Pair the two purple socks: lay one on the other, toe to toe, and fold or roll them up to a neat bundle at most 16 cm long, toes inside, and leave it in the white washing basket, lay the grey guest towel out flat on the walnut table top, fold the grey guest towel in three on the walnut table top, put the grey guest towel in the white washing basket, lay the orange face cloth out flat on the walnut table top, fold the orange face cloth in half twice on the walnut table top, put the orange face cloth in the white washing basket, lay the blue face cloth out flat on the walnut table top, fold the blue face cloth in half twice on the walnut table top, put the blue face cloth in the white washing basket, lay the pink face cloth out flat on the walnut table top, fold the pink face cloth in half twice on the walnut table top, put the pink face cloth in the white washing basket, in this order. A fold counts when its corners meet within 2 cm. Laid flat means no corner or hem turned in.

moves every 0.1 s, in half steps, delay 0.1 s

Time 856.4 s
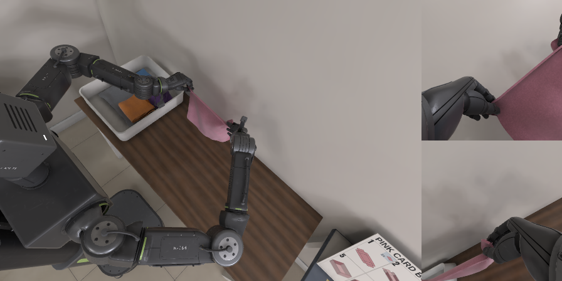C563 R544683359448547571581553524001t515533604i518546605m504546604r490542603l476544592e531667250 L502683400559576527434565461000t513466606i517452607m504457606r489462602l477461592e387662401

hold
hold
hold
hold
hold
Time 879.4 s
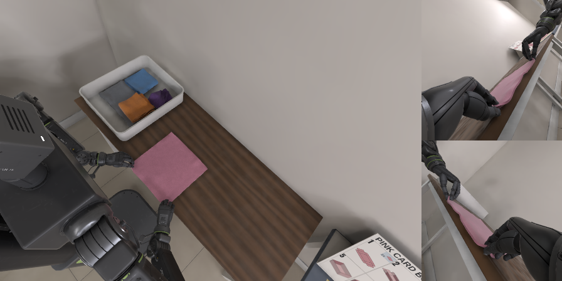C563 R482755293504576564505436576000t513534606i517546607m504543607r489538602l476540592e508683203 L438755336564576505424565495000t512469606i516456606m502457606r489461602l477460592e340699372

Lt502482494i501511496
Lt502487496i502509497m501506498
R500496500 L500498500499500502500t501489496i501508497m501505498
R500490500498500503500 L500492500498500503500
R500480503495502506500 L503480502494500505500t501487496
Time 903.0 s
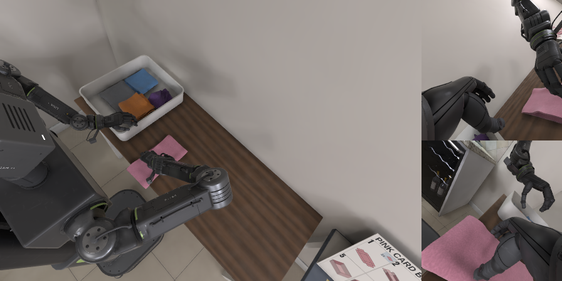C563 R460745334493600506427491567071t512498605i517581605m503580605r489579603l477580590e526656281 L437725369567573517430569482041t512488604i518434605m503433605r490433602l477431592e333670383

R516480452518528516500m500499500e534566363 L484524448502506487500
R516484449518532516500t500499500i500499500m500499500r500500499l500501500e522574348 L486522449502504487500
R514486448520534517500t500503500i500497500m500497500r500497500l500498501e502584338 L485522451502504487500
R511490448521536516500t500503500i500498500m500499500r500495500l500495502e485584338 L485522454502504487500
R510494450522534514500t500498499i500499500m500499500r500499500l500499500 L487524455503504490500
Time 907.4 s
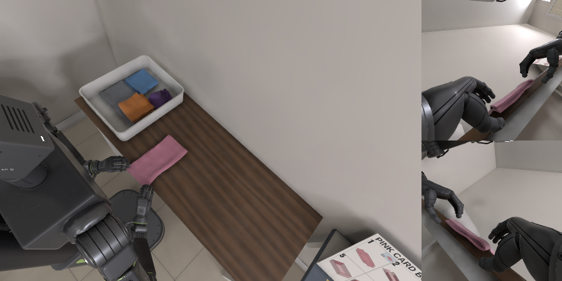C563 R458757309509546588505411546038t513514604i517565605m503565605r489565602l477567592e482712208 L433757333588547512454588494039t512487604i518435605m503435605r490435602l477433592e346708367

R504502518 L519502502
R502502514 L514502501t500499500
R500500510 L509500502i500501500
R500500507t500502500i500498500m500498500r500498500l500498500 L506500502t500498500i500503500m500502500r500502500l500501500
R501498506t500503500i500499500m500499500 L504498501t500497500i500502500l500502500
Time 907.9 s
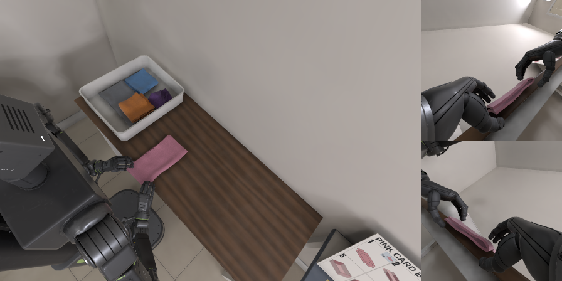C563 R459758312509546588505411546037t513515604i517565605m503564605r489565602l477566592e482713210 L436758334587547512454588494038t513486604i518436605m503436605r490435602l477433592e347709367

R501498506t501508499i500496500m500499500r500495500l500495500 L506498499t501492499i500504499m500503499r500505500l500505500
Rt500503500m500496500 Lt500496500i500504500m500504500l500503500
R499496502t500503500i500496500r500495500l500496500 L503498500i500502500m500501500r500506500l500506500
R499496502t499502500i500496500m500496500r500496500l500496500 L503496500t500494499i500504500m500503500r500505500l500505500
Rt500503500i500496500m500496500r500495500l500495500 Lt501487497i500507499m500504499r500504500l500505500
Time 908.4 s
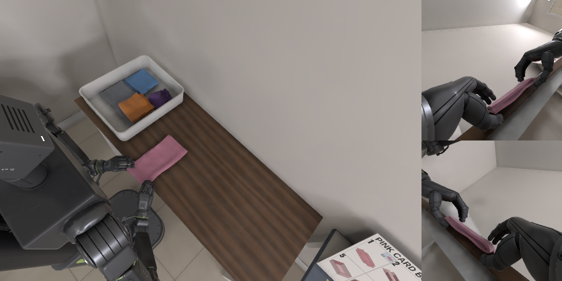C563 R459757313509546588505411546027t513520604i517560605m504560605r489559602l477561592e482714211 L437758334587547512454588494029t513481604i518440605m503439605r490442602l477440592e348709367

R500498503t500503500i500496500m500496500r500496500l500495500 L503496500t501487497i500507499m500505499r500503500
R500496503t500503500i500496500m500496500r500495500l500495500 Lt501491498i500506499m500504499r500503500l500503500
Rt500503500i500496500m500496500 L503496500t500494499i500505499m500504500r500504500l500504500
R500496500t500503500i500496500m500496500r500495500l500496500 Lm500504500
R499496502t500503500i500496500m500496500 L503496500t500496499i499505499r500503500l500504500
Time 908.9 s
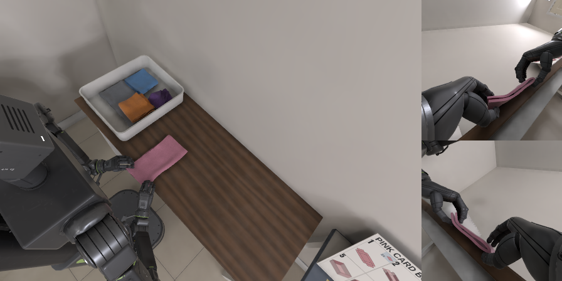C563 R459757314509546588505411546016t513525604i517553605m504553605r489551602l477553592e482714211 L438757334587547512453588494007t514466601i518448604m503447604r490448602l477446592e348709367

R500496503t500504500i500496500m500496500r500496500l500496500 L502496501t500496499m500503499r500503500
R500496503t500504500i500496500m500496500 L502496501t500495499i500506499r500503500l500503500
Rt500504500i500496500m500496500r500496500l500495500 L503496500m500503500
R499496502t500504500i500495500m500495500r500494500l500495500 L503496500i500506498r500502500l500502500
Rt500505500i500495500m500495500r500494500l500494500 Lt500498500i500504499r500502500
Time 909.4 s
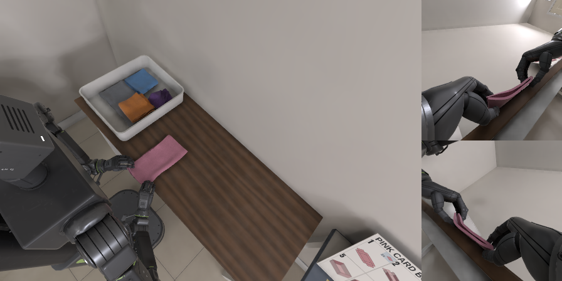C563 R459756314509547588505411546007t513528605i517548606m504547605r489545603l477546592e482714211 L438756334587547512453588494005t514466602i518449605m503449605r490451602l477450592e348708367

Rt499506500i500494500m500495500r500494500l500494500 Lt499501501i500503500m500501500r500502500l500502500
Rt499507500i500493499m500494500r500495500l500495500 L500498500r500502500
R502500501t499509499i500491498m500493499 Lt499500500m500501500l500502500
R502500501t499507498i500494498m500496498 Lt499498500i500504499m500502500r500502500
Rt500514496i499491497m500494497
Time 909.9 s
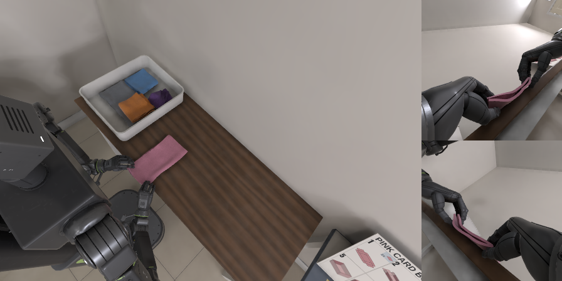C563 R459756314509546588505411546004t513529606i518546606m503545608r489538603l476540592e482714211 L438756334587547512454588494005t514468603i518450605m503450605r490454602l477453592e347708367

Rt501520493i499488496m501492496 Ll500501500
Rt501524492i498486495 Lt499497499i499504499m500502500r500502500l500502500
Rm501492496
Li500505499
Lt500496499
Lm500502499
hold
Lr500501500l500501500
R502496501496500502500 L502496501498500503500
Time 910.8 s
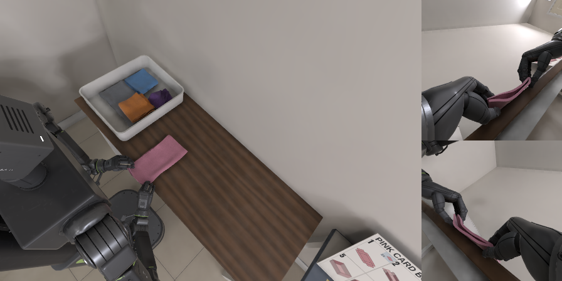C563 R459756314509547588505411546003t513530606i516545606m503545607r489538603l476540592e482714211 L438756334587547512454588494004t514468604i518451606m503452605r489456603l477455592e347708367

R503490502492502504500 L502490501495500506500
R503480502487502508500e492488477 L502480501492498514500
R505470504482504511500 L503470502488496519500e487476518
R508462509480504513500 L508464506487496520500
R512460514480502513500t501520493i501488496 L513462512487498520500
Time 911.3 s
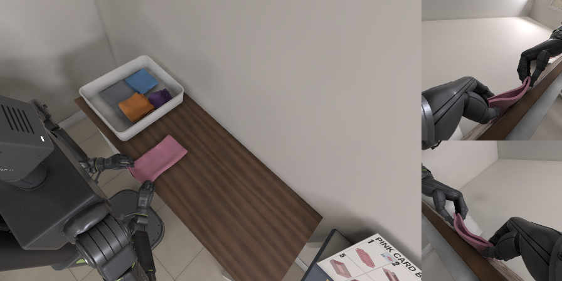C563 R460751315507558581512419557002t513530606i515545606m503544607r489538603l476540592e480711206 L439751335581558510443581486004t514468604i518451606m503452605r489457603l477456592e345704370

R519460522480502513500t501516495i502490497m501494497 L518462519486498519500i499505498
R523460525480502513500t501514495i501491497 L525460524487498518500t500495498
R528462529480504513500 L528460529487498518500t500494498
R530460530483504512500t500517495i499491497 L529460532487498518500
R529458532485504514500t500519494i499491497m500494497 L528462529486496519500
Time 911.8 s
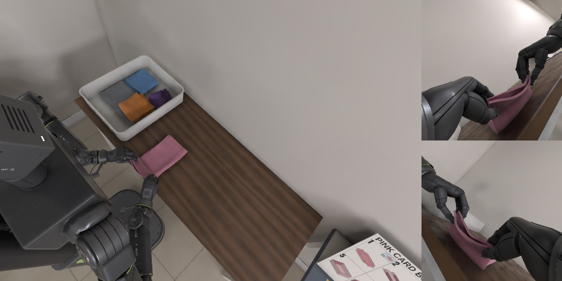C563 R466743321502570572521430568003t513528606i518543606m504544607r489538603l476540592e473711203 L445742341571570504433570477004t513468604i517451605m503452605r489457603l477456592e343698375

R525458529484502515500t501521494i499490497m500493497 L527464528486496519500t500493498m500502499
R525464529480502517500t500519494i499491497m500494497 L526466525484496521500
R526470525476504519500t501520493i500489496 L526466525483496522500i500505499
R525470524476504519500t501521493m501493497 L525464524482496521500
R523470522476506522500t501523492i499488495m501493496 L522466524482496521500t501492497i500506498
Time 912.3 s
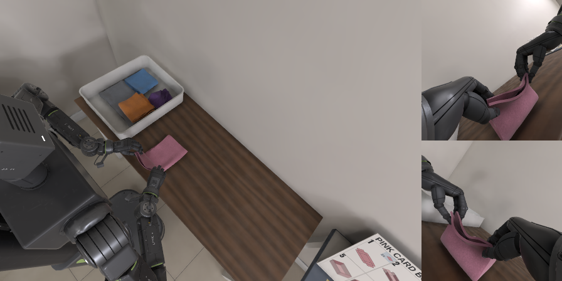C563 R471735328494580560532445577002t514529606i520543606m504544607r489538603l476540592e490710211 L450735347559581496423555467004t513469604i518452605m503453605r490457603l477456592e345693380

R522470524476506522500t501524491i497488495m500492496 L522470524480496523500t501491497m501503499r500501500
R523474525478506523500m500492496 L522472524480494523500
R523478525479506522500 L523476522480494523500
R523482522480506523500t501522493i499488496m501493497 L522482521479494522500t501490496i499506498
R522486521480506523500t501517495i499491496m501494497 L522486521479494522500t501489496
